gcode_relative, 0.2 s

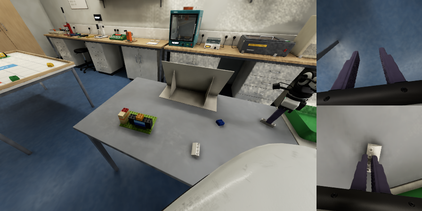R 171 -802 32, 0 -1 -100, 14 -99 1, 9. L 432 473 122, 0 0 -100, -38 93 0, 45. Base. Head -30 41. Camera 143 -42 499, 65 -37 -66, -50 -87 0

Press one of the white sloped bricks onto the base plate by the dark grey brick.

T1 G91 G1 X0.0 Y0.0 Z0.0 A0.0 B0.0 C0.0 S0.0
